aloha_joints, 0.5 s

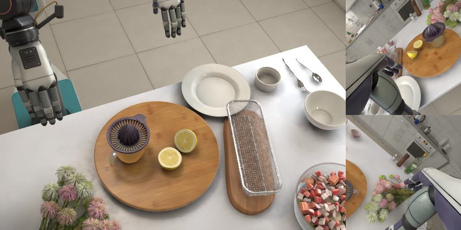R joints 104 11 -68 78 59 -98 59, 623 39 365, 0 0 -100, 100 0 0, 93, tips 15 -10 122, 21 103 119, 4 105 123, -13 105 119, -28 101 98. L joints -4 68 47 130 77 -98 23, 375 412 273, 0 0 -100, -100 0 0, 93, tips 15 10 122, 21 -103 119, 4 -105 123, -13 -106 119, -28 -102 98. Torso joints 331. Camera 1214 48 1056, -53 26 -81, 39 92 5
[-0.078, 1.179, 0.826, 2.276, 1.346, -1.709, 0.400, 1.00, 0.015, 0.010, 0.122, 0.021, -0.103, 0.119, 0.004, -0.105, 0.123, -0.013, -0.106, 0.119, -0.028, -0.102, 0.098, 1.812, 0.194, -1.189, 1.366, 1.025, -1.709, 1.037, 1.00, 0.015, -0.010, 0.122, 0.021, 0.103, 0.119, 0.004, 0.105, 0.123, -0.013, 0.105, 0.119, -0.028, 0.101, 0.098, 0.331]

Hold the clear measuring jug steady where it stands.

[-0.052, 1.289, 0.693, 2.264, 1.341, -1.598, 0.498, 0.95, 0.015, 0.005, 0.122, 0.021, -0.099, 0.120, 0.004, -0.100, 0.123, -0.013, -0.100, 0.120, -0.028, -0.099, 0.100, 1.751, 0.206, -1.166, 1.332, 1.029, -1.615, 0.993, 0.87, 0.015, 0.001, 0.122, 0.021, 0.094, 0.122, 0.004, 0.094, 0.123, -0.013, 0.094, 0.120, -0.028, 0.094, 0.103, 0.331]
